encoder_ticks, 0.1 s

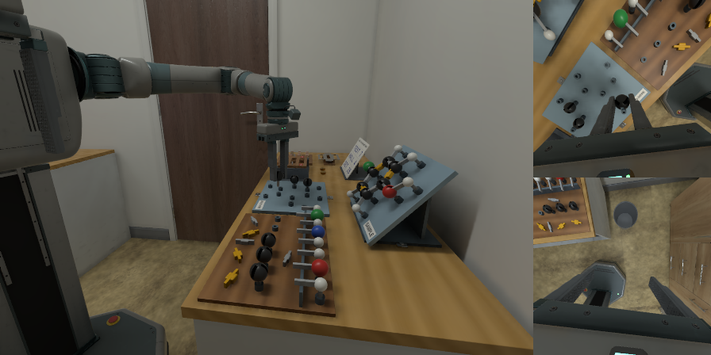R joints 122 41 -104 127 -67 83 -99, 453 -172 288, 0 0 -100, 0 -100 0, 128. L joints 93 69 -101 108 88 -82 13, 538 444 103, 0 1 -100, -45 -89 -1, 32. Torso joints 658. Base. Camera 834 -285 337, -40 87 -29, 91 42 -2
3431,2520,868,3489,1289,2989,921,128,3107,2830,903,3278,3050,1110,2193,32,658,0,0,2048

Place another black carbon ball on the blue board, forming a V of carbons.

3431,2519,868,3489,1289,2990,921,128,3098,2900,907,3259,3041,1110,2163,28,658,0,0,2048
